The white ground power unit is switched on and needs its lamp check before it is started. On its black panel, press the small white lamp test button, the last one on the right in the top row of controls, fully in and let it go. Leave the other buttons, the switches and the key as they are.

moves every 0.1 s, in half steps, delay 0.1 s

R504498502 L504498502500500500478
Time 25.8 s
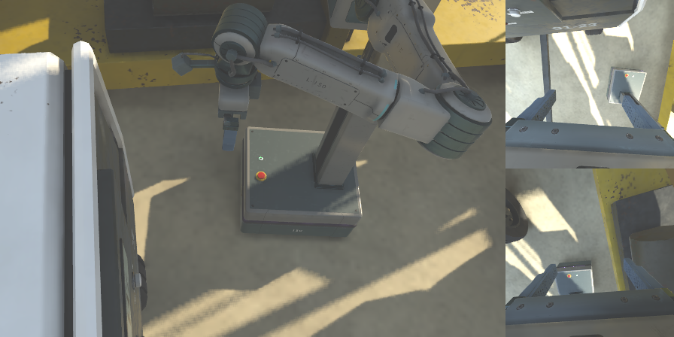C559 R428763583500600500499500600110e512741585 L509686384500600500499500600110e596649366

L501500502497498502500
L497506499493498504460
R501498502 L488520496484494508460
L478536490472492512460
L471548487464488514473
L467554485461486516470
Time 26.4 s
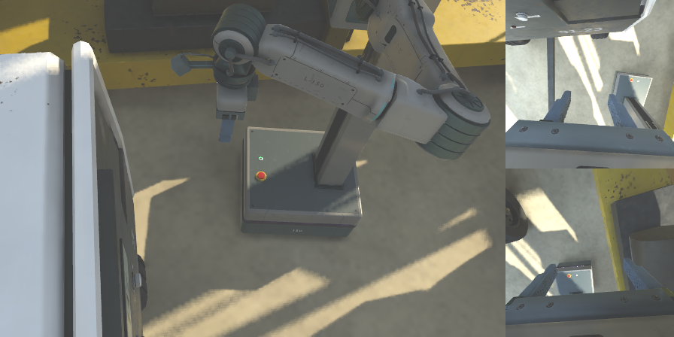C559 R428763584500600500499500600110e512741585 L507688384498600494497505600061e596649366

L468554482460486519500
L470556481460486519476
L473556479460488522500
L474556476460488522500
L476556475461490524500
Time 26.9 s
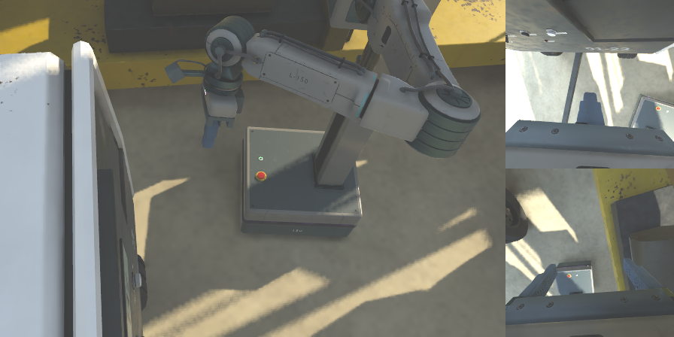C559 R428763584500600500499500600110e512741585 L499702379487592463483535592000e591649366

L477556474463492524500
L477556474464492526500
L480556470464494529500
L480556467465496530500
L482554466466498532500
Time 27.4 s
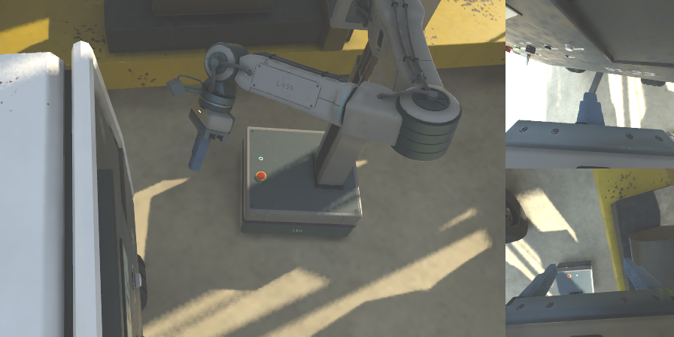C559 R428763583500600500499500600110e512741585 L493714373475574438469555578000e585651366

L483552464468498533500
L484550461468500533500
L484546458469504535500
L482542455470506536500
L485540451473508537500
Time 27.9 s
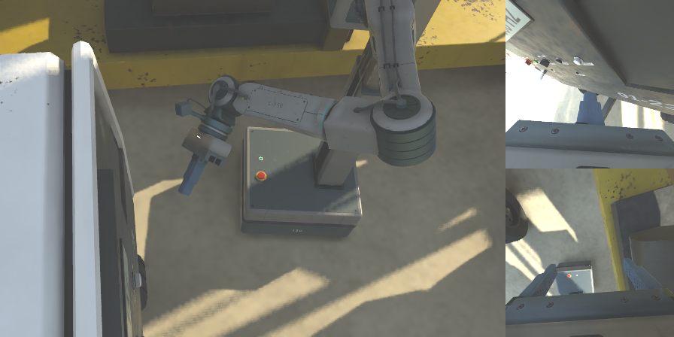C559 R428763583500600500499500600110e512741585 L489726364461550423454563563000e579656366

L487536447473512537500
L489532446475514536500
L489526443475516536500
L488520442477520535500
L489516439478522534500
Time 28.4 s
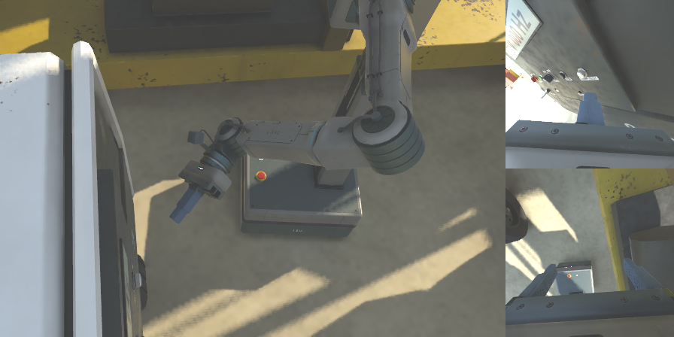C559 R428763583500600500499500600110e512741585 L485735353445522419442560555000e575662365

L491512438480526533500
L491506435482528532500
L491500435484530528500
L494494439487530524500
L495492449491524517500
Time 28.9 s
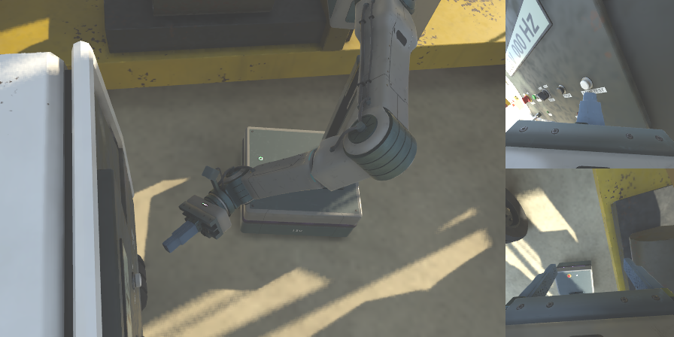C559 R428763583500600500499500600110e512741585 L482738340430497428439554557000e573667365

L497492464496518512500
L499492479497512507500
hold
hold
hold
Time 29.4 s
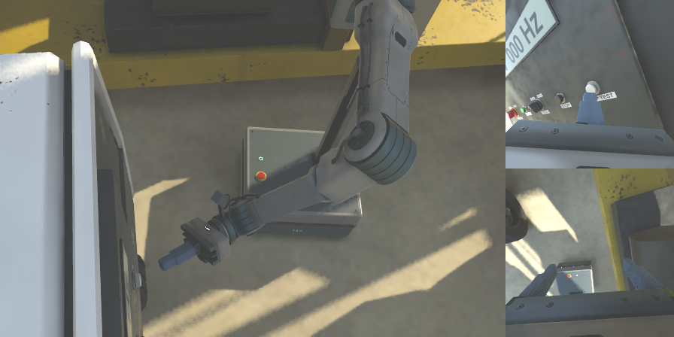C559 R428763583500600500499500600110e512741585 L481738331421486440442551564000e574670365

hold
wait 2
L507492503
L508490505
L508490505
hold
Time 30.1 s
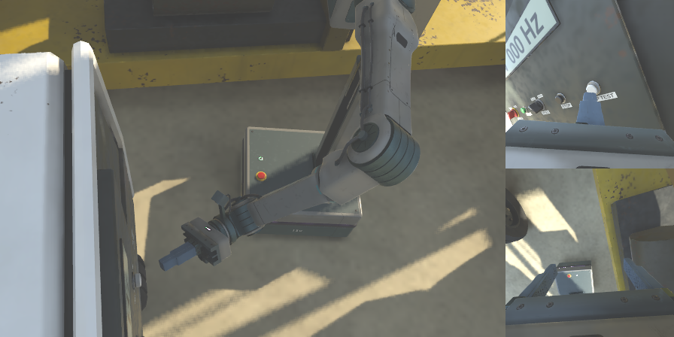C559 R428763583500600500499500600110e512741585 L481738331421486440442551564000e576670364

hold
hold
hold
L503494501
L502494496
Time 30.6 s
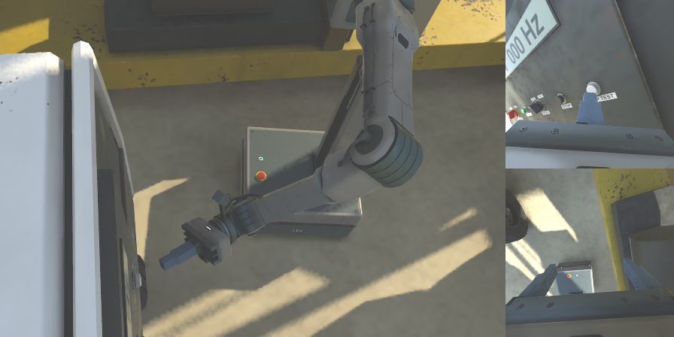C559 R428763583500600500499500600110e512741585 L481737331421486440442551564000e578671364

L500494493
L498496489502500499500
L497496490
L497496490502500496500
L497496490
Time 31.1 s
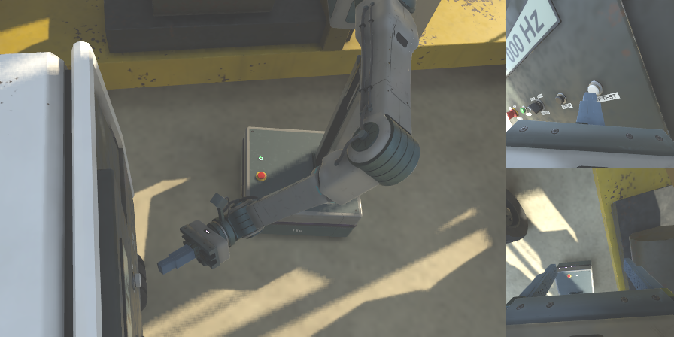C559 R428763583500600500499500600110e512741585 L480737329421486440443551564000e576670364

L497496490502500496500
L497496490502500496500
L497496490502500496500
L497496490502500496500
L498496492502500496500
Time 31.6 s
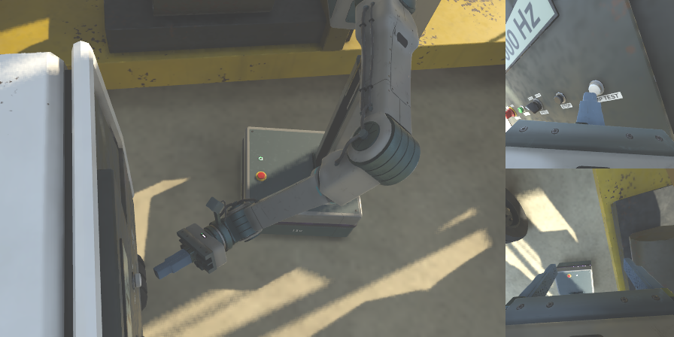C559 R428763583500600500499500600110e512741585 L479738326421490440444551565000e576670364

L496496493504500495500
L496496493
L495496491502500496500
L495496491502500496500
L493496492
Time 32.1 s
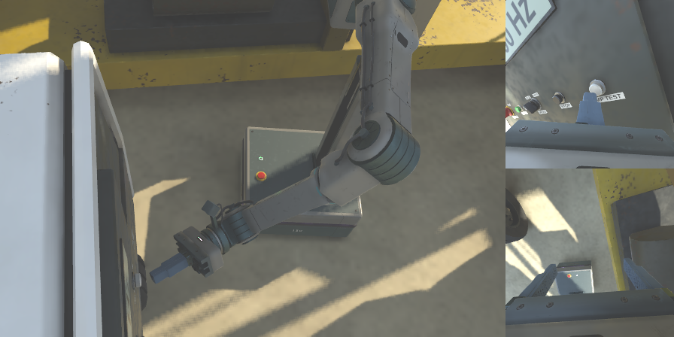C559 R428763583500600500499500600110e512741585 L477738324420493440446552566000e576669364

L494496494503500498500
L492496495
L492494498502500499500
L492494498
L492496498
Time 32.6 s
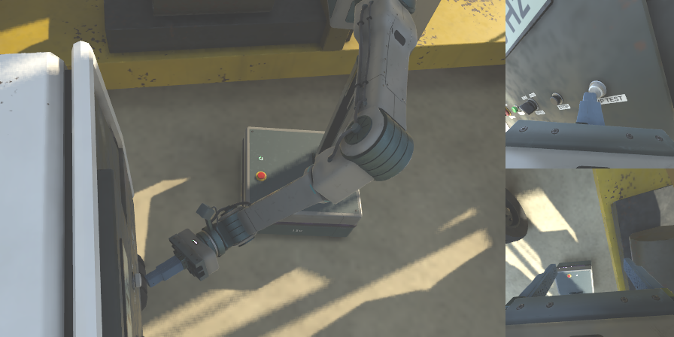C559 R428763583500600500499500600110e512741585 L475738323420495440446551567000e572667365

L490496499
L488494500
L491494501
L488494500
L486494499
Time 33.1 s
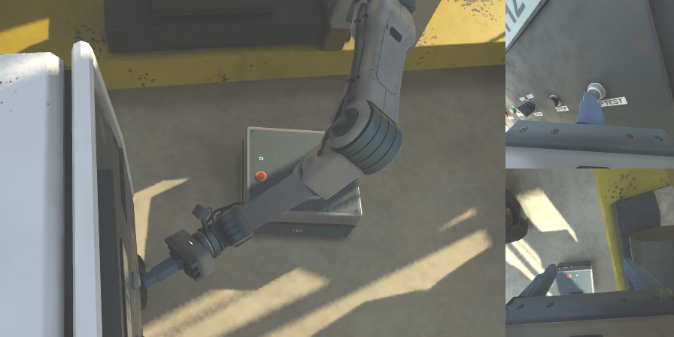C559 R428763584500600500499500600110e512741585 L473738322420496440446551567000e567666367

R501498502 L483494499
L483494499
L480494498
L477494497
L474494495
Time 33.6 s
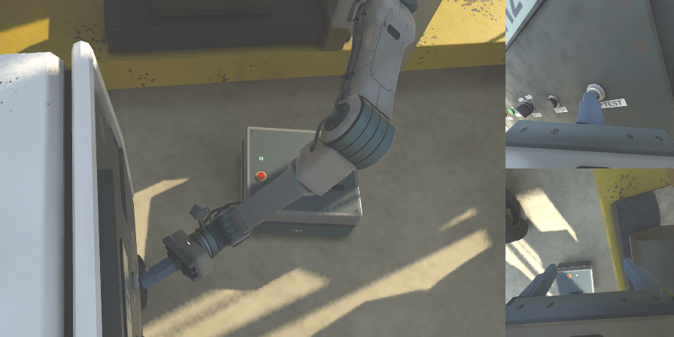C559 R429762584500600500499500600110e512741585 L472738322420496440446551567000e562665368

L472494496499500498500
L496500500500500500500
L494500501
hold
L494500501
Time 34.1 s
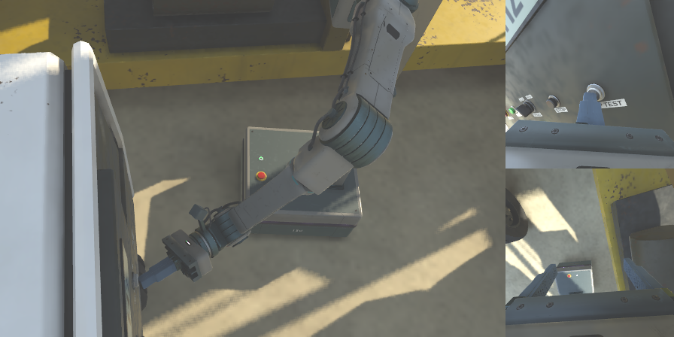C559 R429762584500600500499500600110e512741585 L472738322421495439446551567000e561664368

hold
L492500502
R498500501 L497500502
L507500503
L518504515501502497540
L530514535501502497540
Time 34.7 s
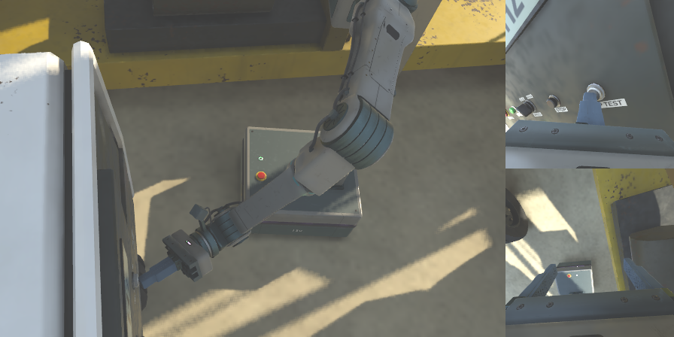C559 R429762584500600500499500600110e512741585 L472738322421495439445551567000e563665368

L539524558501502497540
L552532579499500498540
L558534589500500500540
R505498504 L561534590498500501540
L553530580500500500540
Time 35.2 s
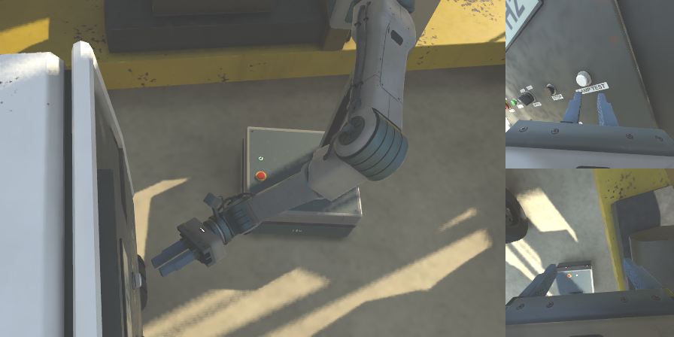C559 R428763584500600500499500600110e512741585 L480745333420496439446551567036e571668365

L540524562500500500540
R501498502 L526516540500500500536
L515508521
hold
hold
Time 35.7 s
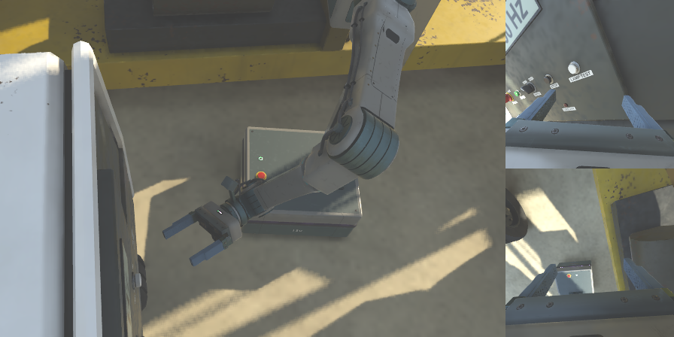C559 R428763584500600500499500600110e512741585 L488750345421496439446551567110e567669366

hold
L504494502
hold
hold
hold
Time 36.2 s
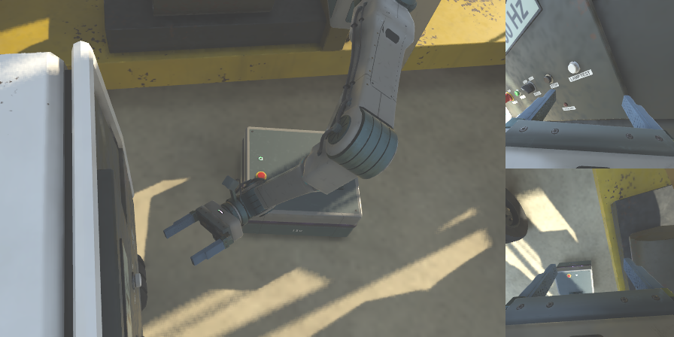C559 R428762584500600500499500600110e512741585 L488750346421496439446551567110e566669366

hold
R503498501
hold
hold
hold
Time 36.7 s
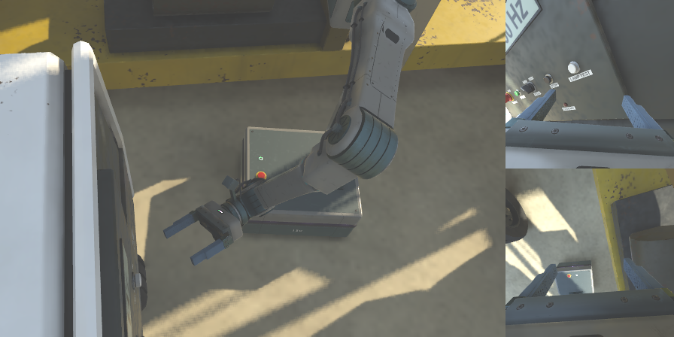C559 R428763584500600500499500600110e512741585 L488750346421496439446551567110e566669366

hold
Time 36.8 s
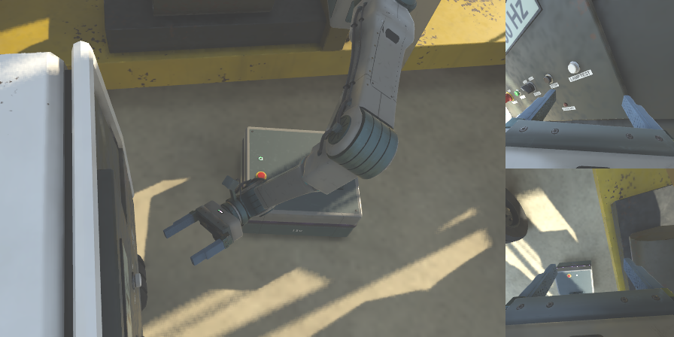C559 R428763583500600500499500600110e512741585 L488750346421496439446551567110e566669366

hold
hold
hold
hold
hold
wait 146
done
